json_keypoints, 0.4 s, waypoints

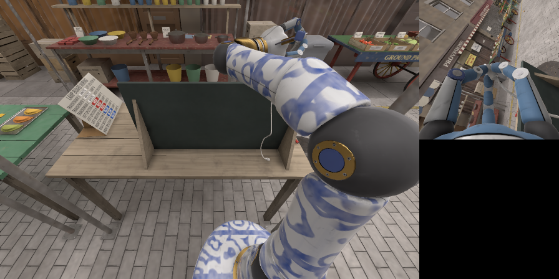R 561 -112 641, 49 -87 4, 6 -2 -100, 11, tips 0 -11 145, 13 5 146, -15 6 146. Base. Head 0 46. Camera 21 151 774, 70 0 -72, 0 -100 0
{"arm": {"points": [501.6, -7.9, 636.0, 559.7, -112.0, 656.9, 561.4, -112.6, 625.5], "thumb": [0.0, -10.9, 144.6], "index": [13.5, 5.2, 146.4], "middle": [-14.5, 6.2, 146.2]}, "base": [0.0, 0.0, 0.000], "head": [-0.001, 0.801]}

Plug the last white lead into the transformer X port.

{"arm": {"points": [500.8, -10.3, 698.9, 567.4, -106.9, 726.1, 569.2, -109.1, 706.3], "thumb": [0.0, -10.4, 144.3], "index": [7.6, 4.2, 144.2], "middle": [-8.7, 5.0, 144.0]}, "head": [-0.003, 0.800]}
